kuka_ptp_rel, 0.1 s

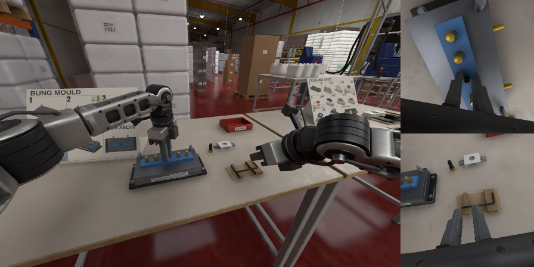R joints 71 67 -59 133 -123 72 50, 465 -205 971, 72 20 -67, 27 -96 0, 18. L joints 94 10 -86 54 -89 96 115, 567 72 919, 0 -1 -100, 94 -33 1, 17. Torso joints 317. Base. Head -5 27. Camera 131 -8 1220, 89 -8 -45, -9 -100 0

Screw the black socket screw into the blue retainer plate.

R: PTP_REL {A1 0.02, A2 -0.07, A3 -0.02, A4 -0.03, A5 -0.02, A6 0.05, A7 0.01}
L: PTP_REL {A1 -0.04, A2 0.18, A3 0.02, A4 0.25, A5 -0.03, A6 -0.13, A7 0.42}
L: GRIP(0.0)
